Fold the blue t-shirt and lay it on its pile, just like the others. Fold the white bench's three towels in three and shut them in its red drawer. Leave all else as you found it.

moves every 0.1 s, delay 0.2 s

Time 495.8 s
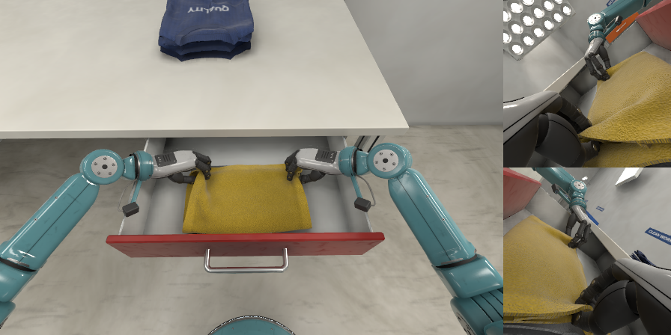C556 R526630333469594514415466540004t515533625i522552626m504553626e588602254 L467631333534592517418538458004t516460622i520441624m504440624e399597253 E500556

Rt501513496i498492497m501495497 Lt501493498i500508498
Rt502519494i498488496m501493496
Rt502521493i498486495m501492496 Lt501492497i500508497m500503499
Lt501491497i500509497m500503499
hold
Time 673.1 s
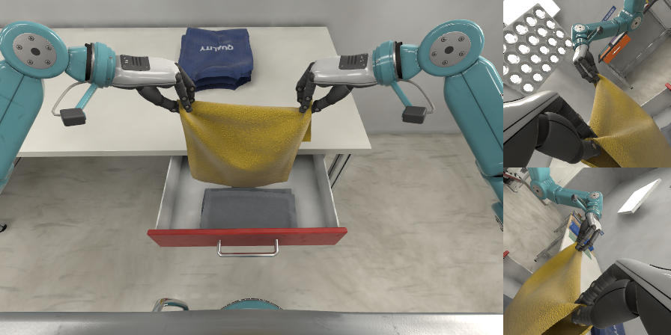C556 R526582345470593521409466524000t516536626i522550626m505549627e600580282 L466582344529593522410534474000t514463625i518450625m504450626e395580279 E500556

hold
hold
hold
hold
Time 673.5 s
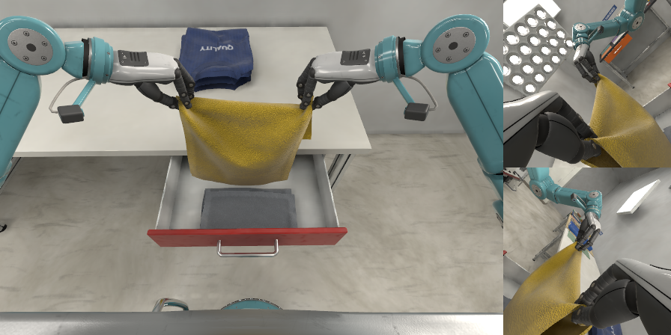C556 R526580345470593522409465524000t516536626i522550626m505549627e600579282 L466580345529593523410534473000t514463625i518450625m504450626e395579279 E500556

hold
hold
hold
hold
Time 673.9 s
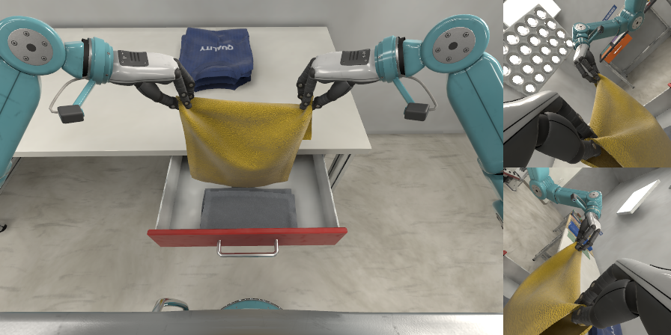C556 R526580345470593522409465524000t516536626i522550626m505549627e600579282 L466580345529593523410534473000t514463625i518450625m504450626e395579279 E500556

hold
hold
hold
hold
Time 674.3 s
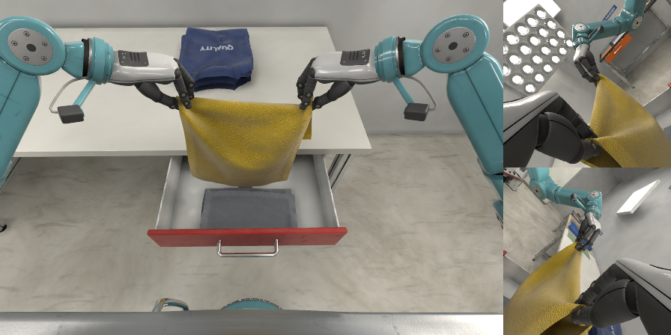C556 R526580345470593522409465524000t516536626i522550626m505549627e600579282 L466580345529593523410534473000t514463625i518450625m504450626e395579279 E500556

R500500502 L499502502
R500501505 L499504504
R500504507 L500507507500501500500
R500506508499499500500 L500510508
R500508509 L500513509499501501500
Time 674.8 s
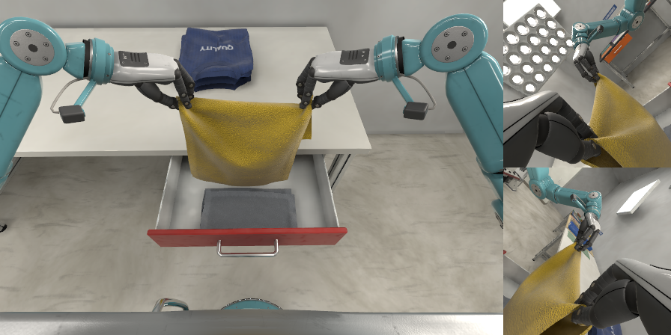C556 R526581347470593522409465524000t516536626i522550626m505549627e600579283 L466582346529593523410534473000t514463625i518450625m504450626e395580280 E500556

R500510510499499499500 L500515510
R500512509 L500517509499501500500
R500513507499499500500 L499518507499501500500
R501514504499499500500 L499516504499501500500
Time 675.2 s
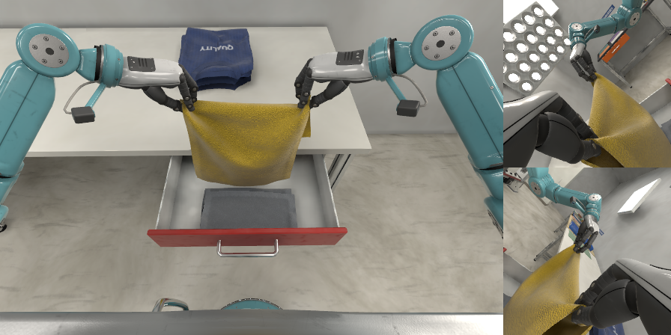C556 R526585350470593520409466523000t516536626i522550626m505549627e597579285 L466587350528594521409533475000t514463625i518450625m504450626e398581281 E500556

R501513503 L500514502499501500500
R500510501 L500511501
R500507500499499500500 L500507501
R500503500 L500503501
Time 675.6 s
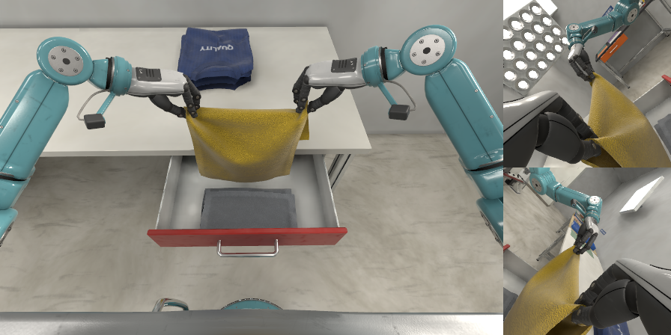C556 R526590352470594519409466522000t516537626i522550626m505549627e596581284 L466594351529594519409533476000t514463625i518450625m504450626e399582280 E500556

hold
R500500500 L499500500
hold
hold
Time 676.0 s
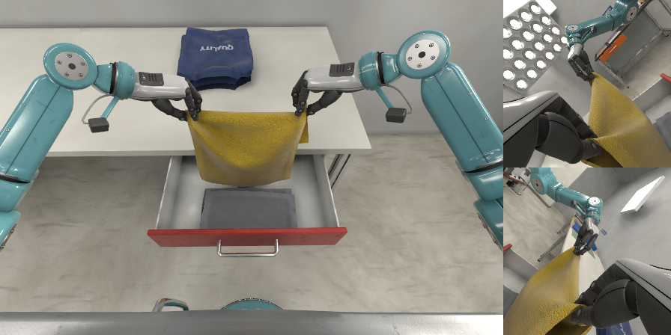C556 R526591352470594518408466522000t516537626i522550626m505549627e596581284 L466596351529594519409533476000t514463625i518450625m504450626e399583280 E500556

L500500500
hold
hold
hold
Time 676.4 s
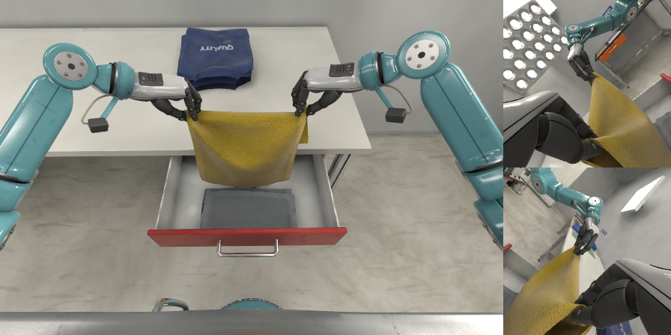C556 R526592352470594518408466522000t516537626i522550626m505549627e596581284 L466596351529594519409533476000t514463625i518450625m504450626e399583280 E500556

hold
hold
hold
hold
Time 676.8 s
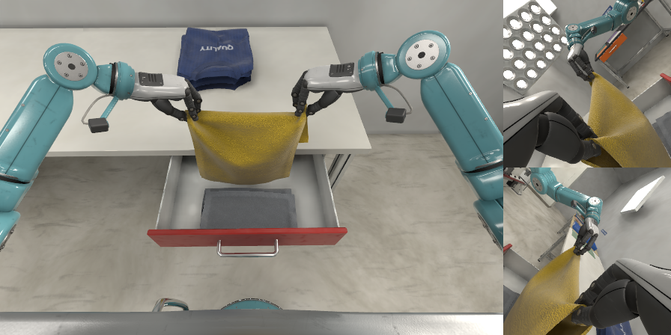C556 R526592352470594518408466522000t516537626i522550626m505549627e596581284 L466596351529594519409533476000t514463625i518450625m504450626e399583280 E500556

hold
hold
hold
hold
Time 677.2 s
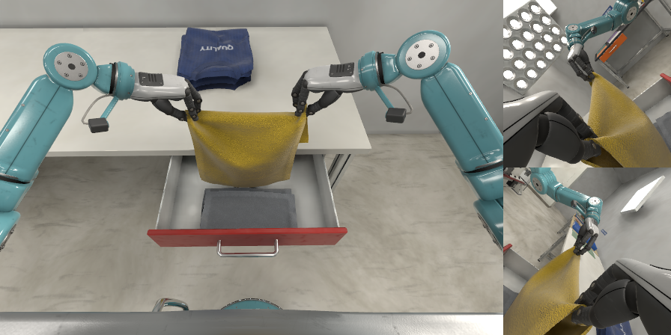C556 R526592352470594518408466522000t516537626i522550626m505549627e596581284 L466596351529594519409533476000t514463625i518450625m504450626e399583280 E500556

hold
hold
hold
hold
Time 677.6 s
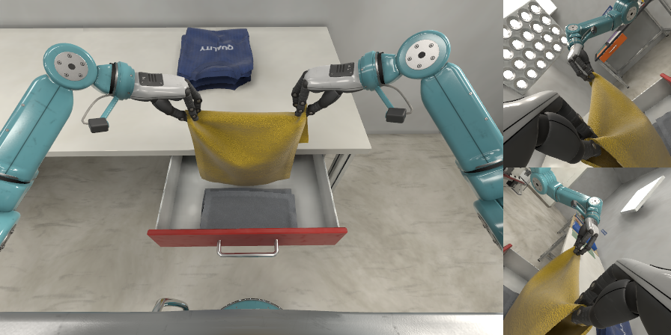C556 R526592352470594518408466522000t516537626i522550626m505549627e596581284 L466596351529594519409533476000t514463625i518450625m504450626e399583280 E500556

R500501499 L500501499
R501503498 L500503498
R501504497 L501504497
R501505496 L501505496
R501506495 L501506495
R501506495 L500506495
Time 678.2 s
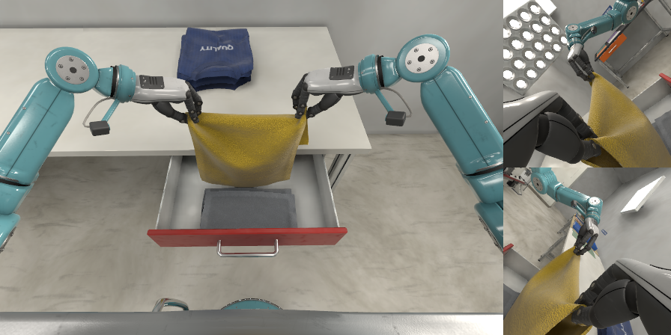C556 R526593351470594518408466522000t516537626i522550626m505549627e596582283 L466597351529594519409533476000t514463625i518450625m504450626e399583279 E500556

R501506494 L500506494
R501507492 L500507492
R501508490 L501508490
R501508489 L501508489
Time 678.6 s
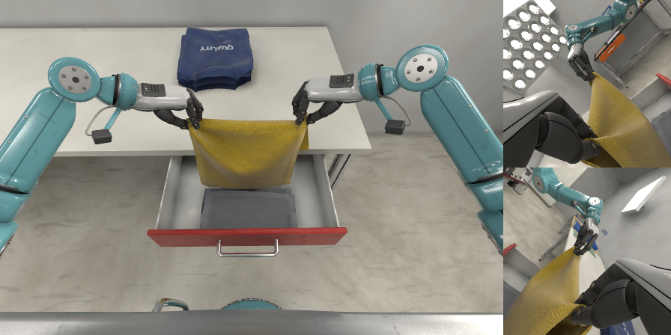C556 R527596349470594518408466522000t516537626i522550626m505549627e598583281 L466600348529594519409533476000t514463625i518450625m504450626e398585277 E500556

R501509488 L501509488
R501509487 L501510487
R502510486 L501510486
R501511486 L500510486
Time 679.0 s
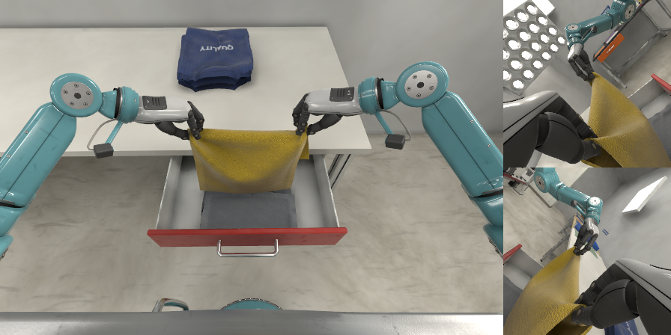C556 R527599344470594518408466522000t516537626i522550626m505549627e600585277 L467603343529594519409533476000t514463625i518450625m504450626e397587273 E500556

R500511486 L500511485
R500511486 L500511486
R501511486 L500511487
R501510487 L501510487
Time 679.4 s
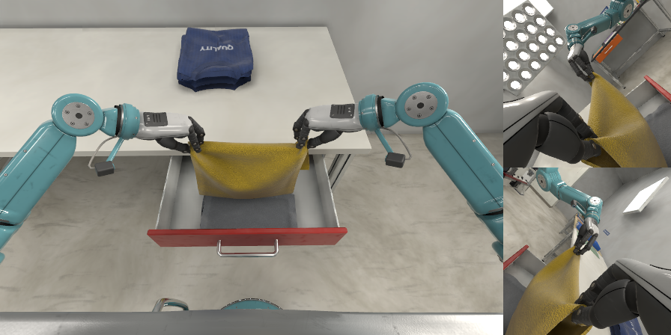C556 R527604337470594518408466522000t516537626i522550626m505549627e603588270 L467609336529594519409533476000t514463625i518450625m504450626e394589266 E500556

R501510488 L500510487499500500500
R500509489 L500509488
R500508490 L500508490
R500507491 L500507491
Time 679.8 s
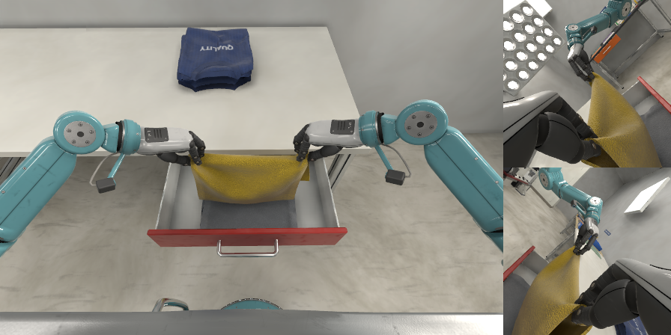C556 R528608333470594518408466522000t516537626i522550626m505549627e604589266 L467612332529594519409533475000t514463625i518450625m504450626e393590262 E500556

R500506492 L499506492
R500506493 L499506493
R500505494 L500505495
R500504495 L500504495
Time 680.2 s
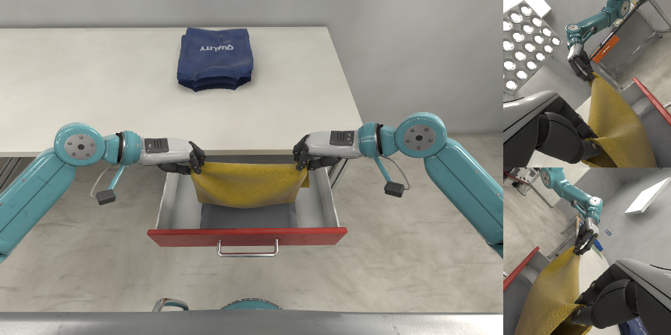C556 R528611329470594518408466522000t516537626i522550626m505549627e605590262 L467615328529594518409533475000t514463625i518450625m504450626e392591258 E500556

R500503496 L500503496
R500503496 L500503497
L500502498
hold
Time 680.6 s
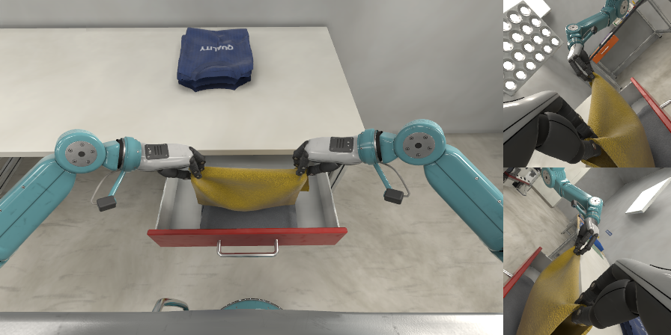C556 R527613327470594518408466522000t516537626i522550626m505549627e606591260 L467617326529594519409533475000t514463625i518450625m504450626e391591256 E500556

hold
hold
hold
hold
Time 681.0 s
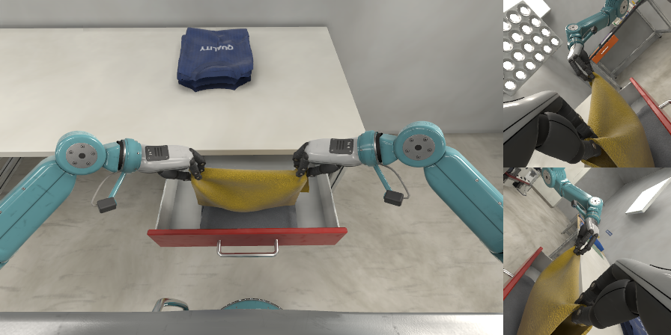C556 R528613326470594518408466522000t516537626i522550626m505549627e606591260 L467617326529594518409533475000t514463625i518450625m504450626e391592256 E500556

R500501499 L499501498
R500503497 L500503497
R500505495 L500504495
R500505494 L500505494
R501506493 L500507493
R501508491 L500508492
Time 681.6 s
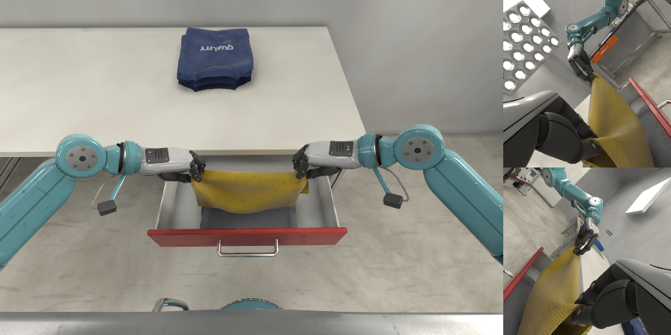C556 R527615325470594518408466522000t516537626i522550626m505549627e607591258 L467619324529594518409533475000t514463625i518450625m504450626e390592254 E500556

R500510490499500500500 L500509490
R500511489 L500511488499500500500
R500512487499500499500 L500513488
R501513487 L500513487
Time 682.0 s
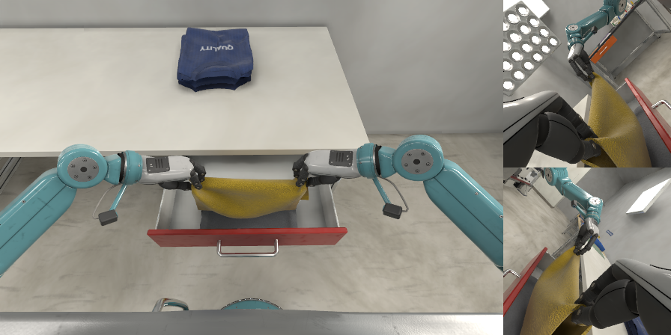C556 R527618322470594517408466522000t516537626i522550626m505549627e607592255 L467622321529594518409533475000t514463625i518450625m504450626e390592251 E500556

R500514487499500500500 L500513487499500500500
R500514487 L500513487
R500513488498500500500 L500513487498500500500
R501512488 L500512488
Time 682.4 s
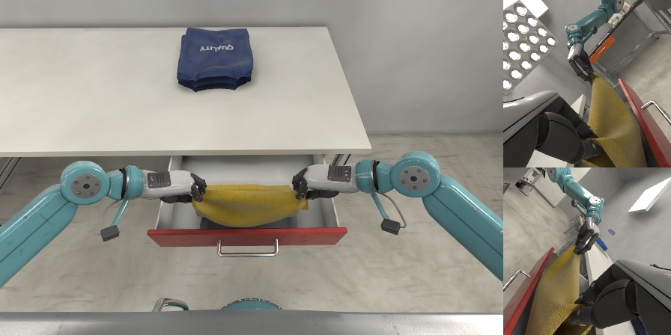C556 R528623316470594516408467522000t516537626i522550626m505549627e609592250 L467627316529594517409533475000t514463625i518450625m504450626e389593246 E500556

R501511490499500500500 L500511490
R500509492499500500500 L500510492499500500500
R500508493 L499508493
R500506495 L500507494499500500500
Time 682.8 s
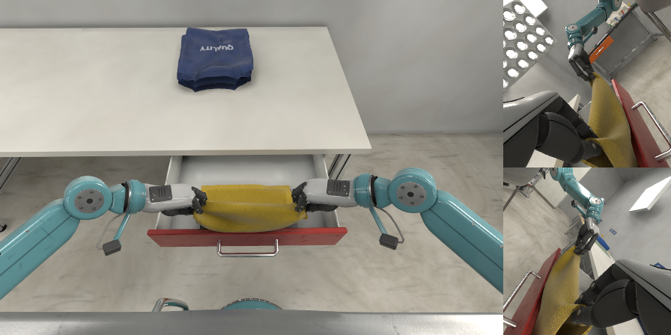C556 R528628311470594515408467523000t516536626i522550626m505549627e609593246 L467632310529594515409532474000t514463625i518450625m504450626e389593242 E500556

R500505495499500500500 L500505496
R501504496 L500504497499500501500
hold
R500501500 L500500499500500500500
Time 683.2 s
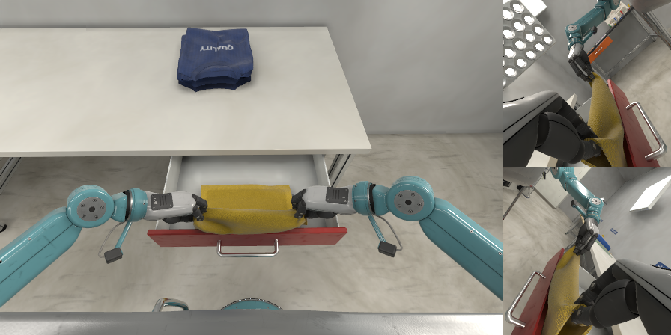C556 R528632308470595513408468524000t516536626i522550626m505549627e609593244 L467636308529595514409532474000t514463625i518450625m504450626e389593240 E500556

hold
hold
hold
hold
